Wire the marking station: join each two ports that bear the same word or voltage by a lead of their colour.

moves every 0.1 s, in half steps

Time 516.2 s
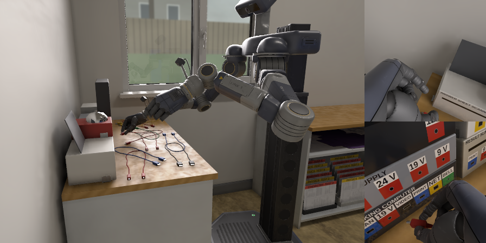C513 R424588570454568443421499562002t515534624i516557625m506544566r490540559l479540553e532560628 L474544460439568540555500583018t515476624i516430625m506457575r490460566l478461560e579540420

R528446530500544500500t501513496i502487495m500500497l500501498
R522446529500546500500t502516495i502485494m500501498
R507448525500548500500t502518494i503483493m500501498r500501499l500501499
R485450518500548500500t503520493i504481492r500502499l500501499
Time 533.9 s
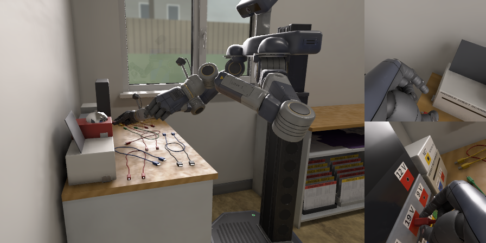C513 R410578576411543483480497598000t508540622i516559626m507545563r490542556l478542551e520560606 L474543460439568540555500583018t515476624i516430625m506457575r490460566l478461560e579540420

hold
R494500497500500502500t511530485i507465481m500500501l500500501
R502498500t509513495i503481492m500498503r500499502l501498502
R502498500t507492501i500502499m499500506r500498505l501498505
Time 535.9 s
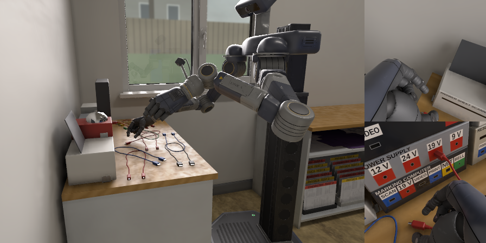C513 R436592558462568437414499551018t515523625i515570625m506543574r490540566l479539560e537562630 L474544460439568540555500583018t515476624i516430625m506457575r490460566l478461560e579540420

hold
hold
hold
R492508499t500505500i500495500
R484516498500500498500
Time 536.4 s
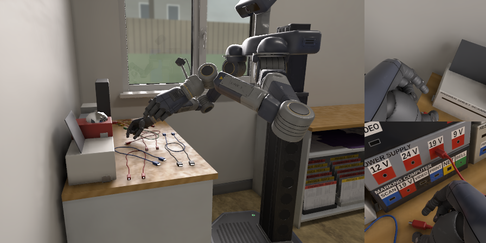C513 R435593558462568437414500551015t515525625i515568625m507543574r490540566l479539560e536562629 L474544460439568540555500583018t515476624i516430625m506457575r490460566l478461560e579540420

R484524498t500505500i500495500
R486526498t500505500i500495500
R492526499t500505500i500495500
R498520500i500495500
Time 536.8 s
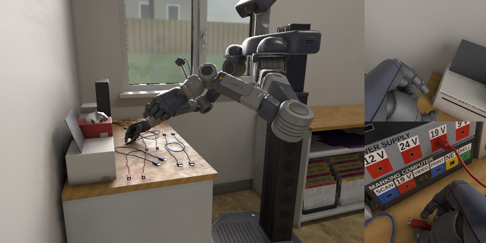C513 R432599557463568437414500551006t515532625i515562626m507543574r490540566l479539560e534563626 L474544460439568540555500583018t515476624i516430625m506457575r490460566l478461560e579540420

R502510500t500505500i501494500
Rt500505500i501494500
Rt499505500i501494500
R500502502t500505498i501494498
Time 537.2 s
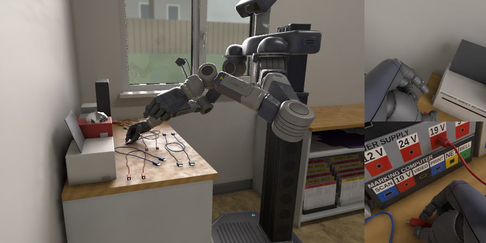C513 R432599557463568437414500551002t516534625i516558627m506543574r490540566l479539560e535563626 L474544460439568540555500583018t515476624i516430625m506457575r490460566l478461560e579540420

Rt500514495i502486494m500500498r500500498l500501498
Rt501522491i504479490m500500497r500500497l501500497
R502500502500500500500t501524490i504479490m500500497l501500497
R504488503i504479491m500500497r500500497l501501497
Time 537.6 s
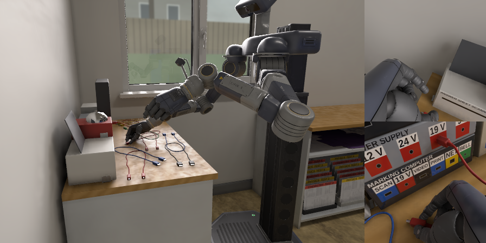C513 R432599557463568437414501551000t516535624i516557625m507544571r490540563l479539557e535563626 L474544460439568540555500583018t515476624i516430625m506457575r490460566l478461560e579540420

R505474505500504500500t501523491m500500497r500500497l501500498e497492510
R517458508500512500500t501516495i503484494m500500497l500500498
R533448512500520500500t500509497i502489496m500500497r500500497l500500498
R548448515500532500500t500511497i502488496m500500497l500500498
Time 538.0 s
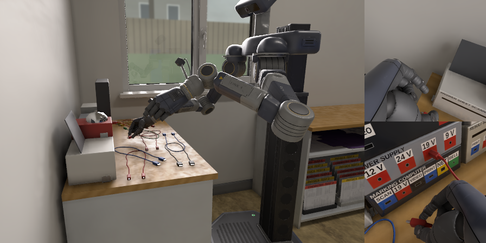C513 R437590559456568442420500561001t516535624i516558626m507544567r490540560l479540554e537564627 L474544460439568540555500583018t515476624i516430625m506457575r490460566l478461560e579540420

R556454518500544500500t501514496i502486495m500500497r500501497l500501498e526534469
R547462512500548500500t501517494i502484494m500500497l500501498e507524461
R525468507500548500500t502519493i503482493m500500497r500501498e478508455
R481482493500548500500t502521492i504480491m500501498l500501499e435486445
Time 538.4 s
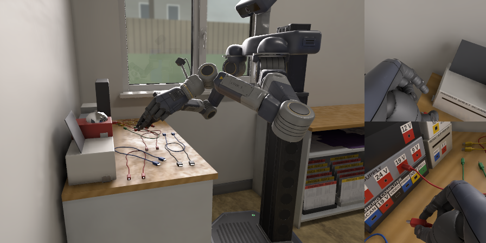C513 R443583562439568460446501584001t516535624i516558626m507544564r490541557l478541552e539570619 L474544460439568540555500583018t515476624i516430625m506457575r490460566l478461560e579540420

R440494482502548500500t502522491i504477490r499501499l500501499e400464430
R419502473502548500500t502519493i503480492m500501499e395450413
R421510473500544500500t503516494i499483493r499501499e412446405
R444528478500528502500t506518493i500480491r500501499e449464429
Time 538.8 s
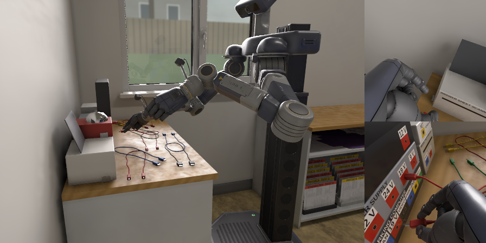C513 R426584558429569483477500597000t513536624i519557626m507545563r490542556l478542551e519560601 L474544460439568540555500583018t515476624i516430625m506457575r490460566l478461560e579540420

R469544488500512502500t506520492i500478490e480484457
R486542498t506522491i500477489
R494528501t507521492i498477489
R498514502t507519493i501481492
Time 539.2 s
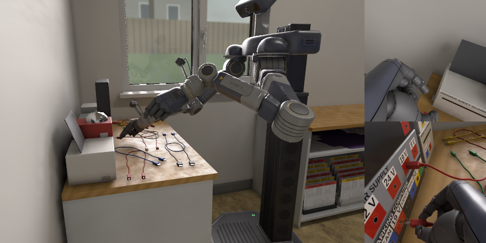C513 R423592557428568485480500598001t516535624i516557625m507545562r490543556l478542551e516558595 L474544460439568540555500583018t515476624i516430625m506457575r490460566l478461560e579540420

Rt506512496i501488496
Rt503511497i501491497
Rt501511497
Rt500510497
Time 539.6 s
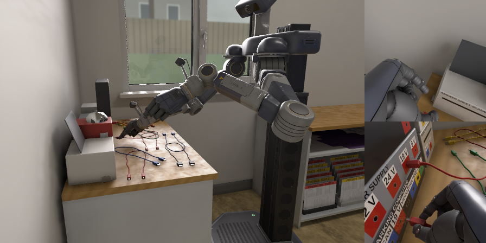C513 R423593557428568485480500598002t519535624i516558626m507545562r490543556l478542551e516558595 L474544460439568540555500583018t515476624i516430625m506457575r490460566l478461560e579540420

hold
hold
hold
hold
R500500502500494500500
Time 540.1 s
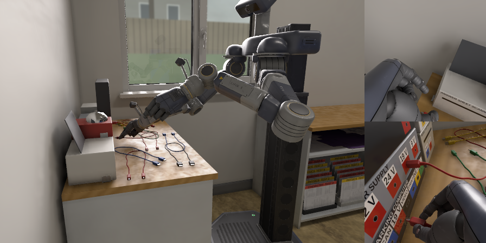C513 R422593556429568485479500598002t518535624i516558626m507545562r490543556l478542551e516558595 L474544460439568540555500583018t515476624i516430625m506457575r490460566l478461560e579540420

R498498500500490498500
R498498502500490498500t499510497i502489496
R498498502500490498500
R498500500
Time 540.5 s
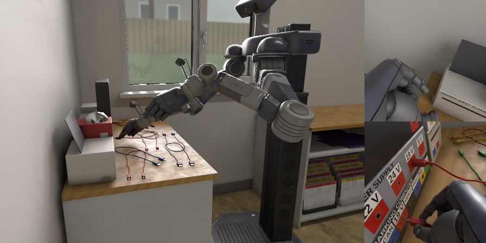C513 R422593556431569480472500596002t517535624i516558626m507545562r490543556l478542551e517559598 L474544460439568540555500583018t515476624i516430625m506457575r490460566l478461560e579540420

R496498499500498500500
R494500499
R492502499
R494500499496502499500
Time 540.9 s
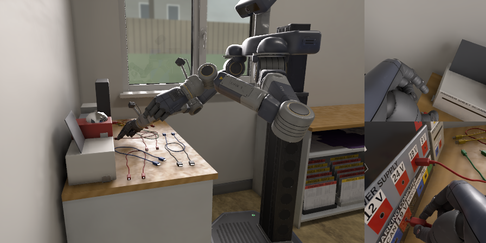C513 R420593556431569479472500596002t517535624i516558626m507545562r490543556l478542551e516558597 L474544460439568540555500583018t515476624i516430625m506457575r490460566l478461560e579540420

R496496499494504499500
R494496499492506499500
R494496497492508497500t501512496i502486495
R492498497492508497500t502514495i503484494
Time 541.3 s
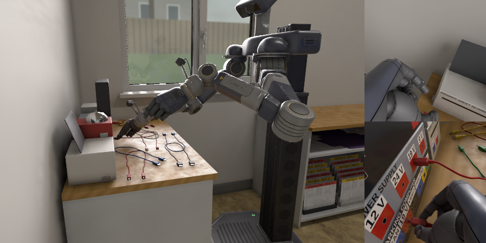C513 R419593555431570479477506597001t516535624i516558626m507545562r490543556l478542551e515557595 L474544460439568540555500583018t515476624i516430625m506457575r490460566l478461560e579540420

R492498497t502517494i503482493
R494498497t503519493i504480492
Rt503520492i504478490
Rt504521492i504476490
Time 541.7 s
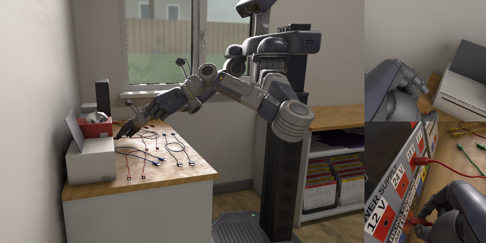C513 R419593555431570479478507597000t516536624i518558626m507545562r490543556l478542551e515557594 L474544460439568540555500583018t515476624i516430625m506457575r490460566l478461560e579540420

Ri501476489
Ri503477490
hold
R498498498497500504500t504525489i505473487
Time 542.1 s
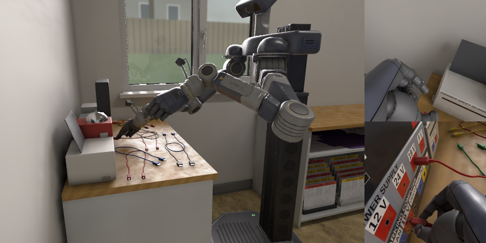C513 R419593555431570479478507597000t516536624i516558626m507545562r490543556l478542551e514556594 L474544460439568540555500583018t515476624i516430625m506457575r490460566l478461560e579540420

R497498495496504514500t506535482i508463479
R497498492493506521500t506536481i508462478
R494502497487500524500t505537480i508462477
R490504501480494526500
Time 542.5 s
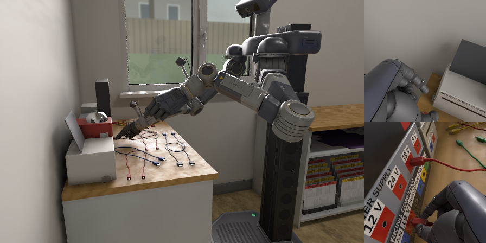C513 R418593555422557476479512597000t514537623i516558626m507545562r490543556l478542551e517559594 L474544460439568540555500583018t515476624i516430625m506457575r490460566l478461560e579540420

R491500495485500524500
R494496485491508519500
R489498488493502509500
R485498494490492503500e495494509
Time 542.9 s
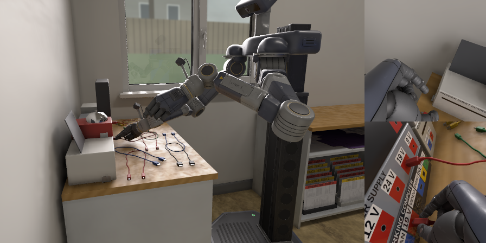C513 R417593555416548475480517597000t512539623i516559626m507545562r490543556l478542551e519561595 L474543460439568540555500583018t515476624i516430625m506457575r490460566l478461560e579540420

R485498494492494501500
R483496490498502502500
R485496488
hold
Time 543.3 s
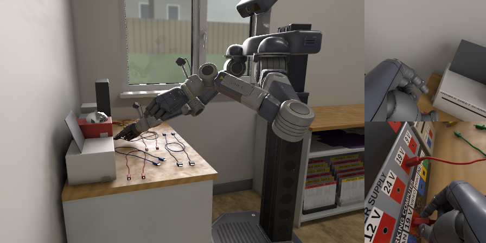C513 R417593554416548475482519597000t510540622i516560626m507545562r490543556l478542551e518560595 L474543460439568540555500583018t515476624i516430625m506457575r490460566l478461560e579540420

hold
R487498490
hold
R488496486501502504500
R488496482503506505500
R485498488502500502500
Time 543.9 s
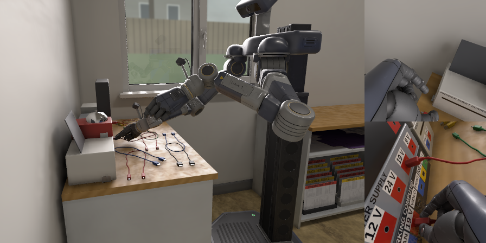C513 R417593554415548479485517597000t510541622i516561626m507545562r490543556l478542551e517559592 L474543460439568540555500583018t515476624i516430625m506457575r490460566l478461560e579540420

R483500494498492502500t510533482i509458476
R485498490500500502500
R486496482506508503500
R484498484
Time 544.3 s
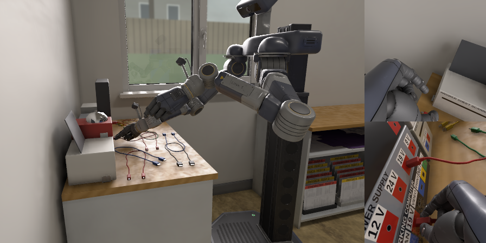C513 R416592553414548482488515598000t509542621i515562626m507545562r490543556l478542551e516558590 L474543460439568540555500583018t515476624i516430625m506457575r490460566l478461560e579540420

R484500488499496504500
R485500492
R485500492498496502500
hold
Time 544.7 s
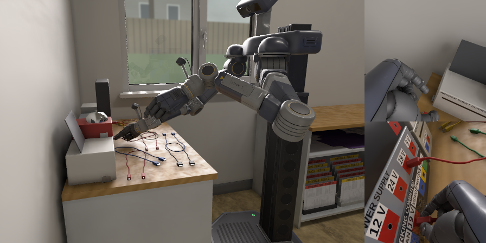C513 R416592553414548482488515598000t509543621i515563626m507545562r490543556l478542551e516558590 L474543460439568540555500583018t515476624i516430625m506457575r490460566l478461560e579540420

hold
R494500497t510526486i508460479m500500501r500500501l500500501
R502500500500498500500t508510496i504477491m500498503r500499502l501498502
R502498500500500500500t506489502i501499498m500498506r500498505l500499504
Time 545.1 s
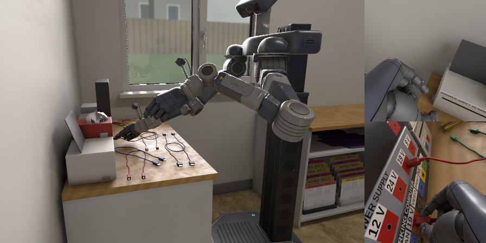C513 R417592554414548482488515598000t510542621i515562626m507545563r490542557l478541552e516559590 L474544460439568540555500583018t515476624i516430625m506457575r490460566l478461560e579540420

R504496501t505482503i499508499m499499510r500498508l500498505
R512488502t506481502i500510499r500499508l500499504
R522478505500498500500t502487502i499509500r500500507l500500502
R539468509502492498500t501496500i500503500m500500502l501500502
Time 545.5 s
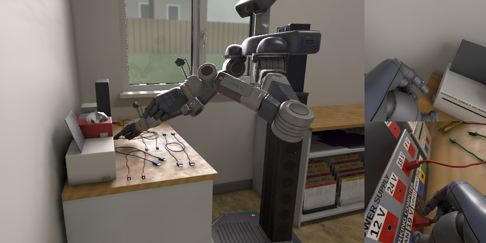C513 R419590554414548481487515598019t516523624i515571625m506544573r490540566l478539557e518560593 L474544460439568540555500583018t515476624i516430625m506457575r490460566l478461560e579540420

R551462511502482498500t499501500i500499500r500500501e531526557
R552476505505466497500r500500499e543530568
R545490496507452495500l500500502e553530568
R542498490507444495500e556526564
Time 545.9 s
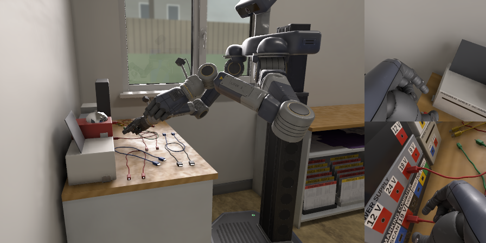C513 R429585554423552464465513593018t515523624i515570625m506543574r490540567l479539558e527566606 L474544460439568540555500583018t515476624i516430625m506457575r490460566l478461560e579540420

R540498487508444497500e554518562
R538498487508444499500e549510559
R538498487508444499500e539498558
R538500487510444499500e524484562
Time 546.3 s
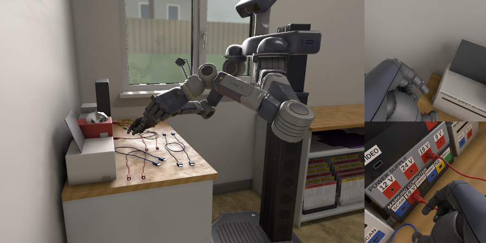C513 R439585549445556438430508571018t515524624i515570625m506543574r490540566l478539560e537569619 L474544460439568540555500583018t515476624i516430625m506457575r490460566l478461560e579540420

R536498485510444499500e505466569
R536498485510442499500e486446575
R536500485510442499500e469424577
R536500485510444499500e452400572
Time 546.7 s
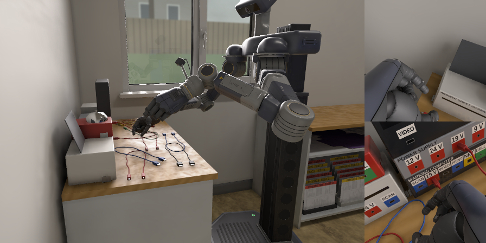C513 R448585545474561425407504535018t515524624i515570625m506543574r490540566l478539560e536558634 L474544460439568540555500583018t515476624i516430625m506457575r490460566l478461560e579540420

R536500485510444501500e437374562
R537500483510444501500
R535500482508446503500
R526510483506456503500
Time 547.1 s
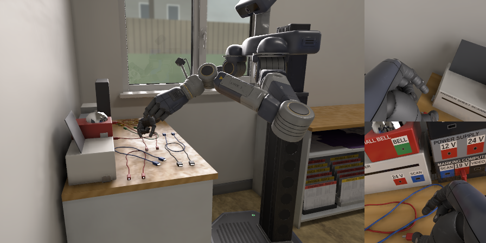C513 R457586541505566425400502494018t515524624i515570625m506543574r490540566l478539560e521528643 L474544460439568540555500583018t515476624i516430625m506457575r490460566l478461560e579540420

R518520486506468503500
R512524487504482503500
R505522493
R505514497
